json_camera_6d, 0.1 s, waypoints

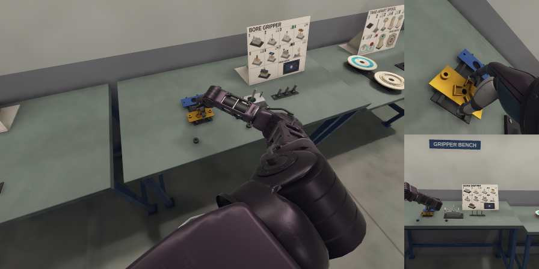R -6 -116 774, -3 57 82, -33 -78 53, 72, tips 12 -3 104, 19 79 107, 5 83 105, -8 34 56, -18 33 50. Base. Camera 618, 0 -56 -83
{"arm": {"position": [-0.006, -0.116, 0.774], "rotation": [-0.942, 0.260, -0.212, -0.335, -0.780, 0.529], "gripper": 0.072, "thumb": [0.012, -0.003, 0.104], "index": [0.019, 0.079, 0.107], "middle": [0.005, 0.083, 0.105], "ring": [-0.008, 0.034, 0.056], "little": [-0.018, 0.033, 0.050]}, "base": [0.000, 0.000, 0.000]}

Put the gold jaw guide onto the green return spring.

{"arm": {"position": [-0.005, -0.113, 0.779], "rotation": [-0.943, 0.252, -0.218, -0.331, -0.782, 0.529], "gripper": 0.071, "thumb": [0.012, -0.001, 0.105], "index": [0.020, 0.083, 0.105], "middle": [0.005, 0.081, 0.105], "ring": [-0.008, 0.034, 0.055], "little": [-0.017, 0.033, 0.050]}, "base": [-0.001, 0.001, 0.000]}
